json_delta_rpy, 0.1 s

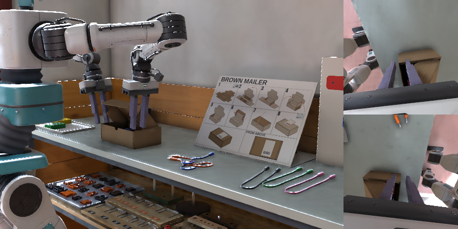R 415 -127 98, 1 14 -99, -100 6 0, 32. L 426 116 81, 0 -27 -96, 100 -2 1, 32. Base. Camera -577 -1350 393, 68 72 -16, 73 -69 0

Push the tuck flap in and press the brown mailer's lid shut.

{"right": {"position": {"x": 7.2, "y": -2.0, "z": 21.4}, "rotation": {"roll": 0.5, "pitch": -1.2, "yaw": 0.0}, "grip": 0.49}}
